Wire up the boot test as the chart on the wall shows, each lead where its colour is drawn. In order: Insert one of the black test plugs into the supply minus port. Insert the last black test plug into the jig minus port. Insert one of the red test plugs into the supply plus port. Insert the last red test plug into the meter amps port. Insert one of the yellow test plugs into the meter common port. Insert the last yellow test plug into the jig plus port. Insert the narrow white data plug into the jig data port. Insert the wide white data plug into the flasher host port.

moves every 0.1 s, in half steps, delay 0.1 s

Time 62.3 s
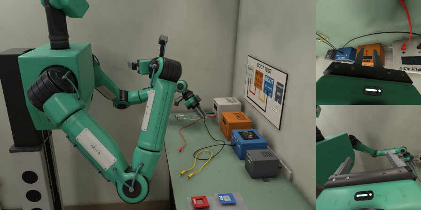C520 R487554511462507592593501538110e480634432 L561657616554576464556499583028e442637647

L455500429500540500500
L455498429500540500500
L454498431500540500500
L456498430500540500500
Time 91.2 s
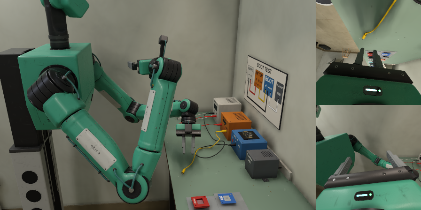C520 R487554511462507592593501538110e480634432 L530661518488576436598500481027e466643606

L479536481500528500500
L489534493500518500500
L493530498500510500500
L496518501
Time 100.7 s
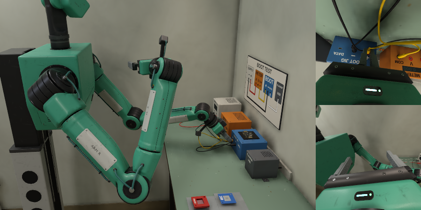C520 R487554511462507592593501538110e480634432 L589669568566575504494500600010e466645591

hold
L497498503500500500500
hold
hold
hold
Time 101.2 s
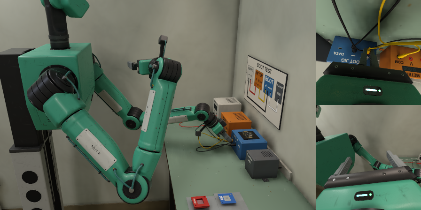C520 R487554511462507592593501538110e480634432 L589669568566575504494500600010e466645591

L498498501
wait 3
R497498503501500502460 L497498503500500500518
R497488505507500505460 L494498502
R496478511513498513460 L491498502
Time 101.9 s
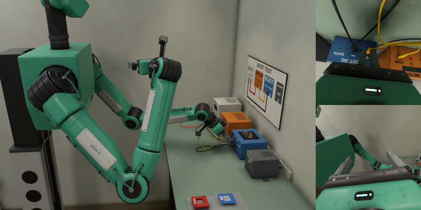C520 R487554511462506592593502538091e479634432 L589669568566575504494500600028e466645591

R497466515519498520460 L491498502
R498458517524498527471 L493496504500500500496
R501456514526498528500 L485478504
R504458512527496530500 L471458508501498502500
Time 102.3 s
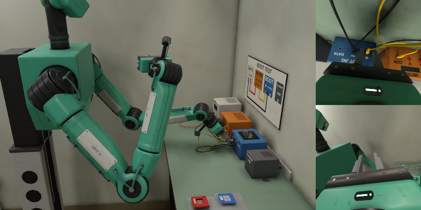C520 R487546514462486591591510540033e478639440 L588668568566575504494500600024e465646591

R509458508525496531500 L451448532500496503500
R511460504525498531500 L438452561498494504500
R514462504525498531500 L435468584498494504500
R518464503524498532500 L439486596499494506500
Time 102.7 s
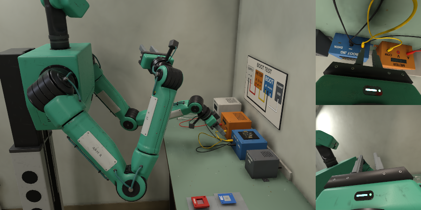C520 R489538515465462586586522545033e474644449 L578659576564576506491500600024e458650598

R523466499522498531500 L443498601499494506500
R525470495522498531500 L444500600499494506500
R528474493522498534500e477520542 L443502601501494504500
R531476493522498534500 L441500602501494504500
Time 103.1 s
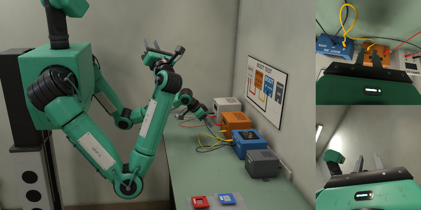C520 R495531514475441577579534551033e471648456 L566658596561579508487500599024e448653610

R532480492522498534500 L443500601499492506500
R535484492521498532500 L444502600499492506500
R538488490521498535500 L444502600499494506500
R540492488521498535500 L443500598498494504500
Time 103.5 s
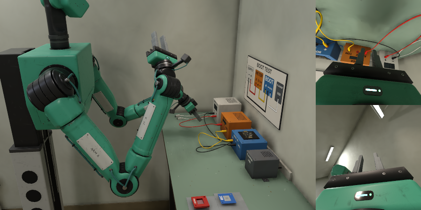C520 R502528513490426567568543558033e466651462 L554658618558581511482499598024e438654622

R540496488519500533500 L443500598498494504500
R542500489519500533500 L442502599499494506500
R544504487518498535500 L443500598499494506500
R545510486519498536500 L445502597499492506500
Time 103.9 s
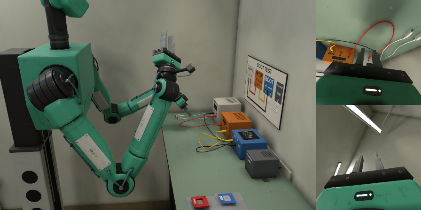C520 R512527511509417556556550566033e462653464 L542658638555583512478500598024e427652633

R545516486519498536500 L445508597499492506500
R545518489518498535500 L445518591499494506500
R545522492516500536500 L454534574501494504500
R544526490516500536500 L468546549500496503500
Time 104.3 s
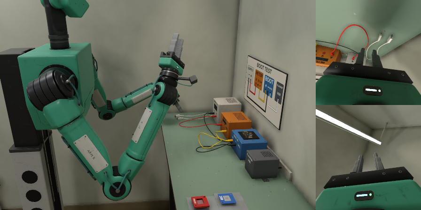C520 R522531509530416545541554573033e460654457 L531661658551585514474500597024e417650640

R544530487518498535500 L483544524
R544536487518498535500 L494534508501498502500
R543542493516500536500 L497520500
R540546496515500537500e518470436
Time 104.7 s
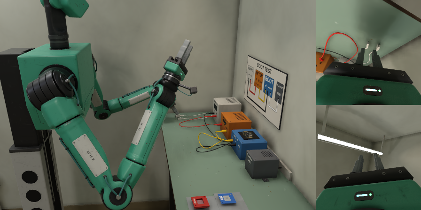C520 R531538508551421536526553581033e464649437 L528670663550585515472500596024e413651640

R537548498513500538500e511480460
R536552497513500538500e503490482
R533558499515500537500e499500496
R533562502513500535500e496504501
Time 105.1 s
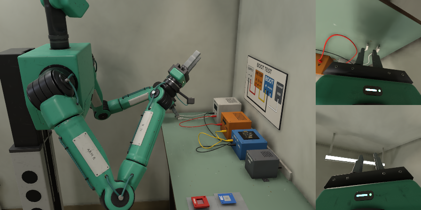C520 R540549508571435529511550586033e465646432 L528670663550585515472499596024e413651639

R528564503512500537500
R524566504513500538500
R519570505513500538500
R516572507510500538500
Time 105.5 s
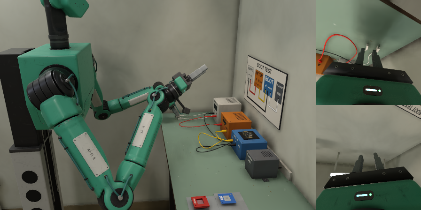C520 R546563509585454523499543590033e462648434 L528670663550585515472499596024e413651639

R512576508510500538500
R506578508512500540500e490510513
R502578509510500538500
R498578510509500539500
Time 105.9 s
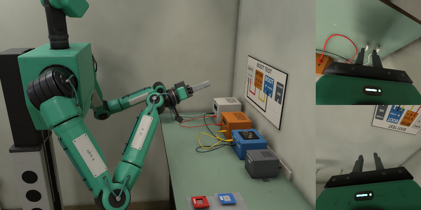C520 R549580511595477521488534593033e460651437 L528670663550585515472499596024e413651639

R493580513509502539500
R487582513506502539500
R483584514506502539500e484514521
R477582513506500539500
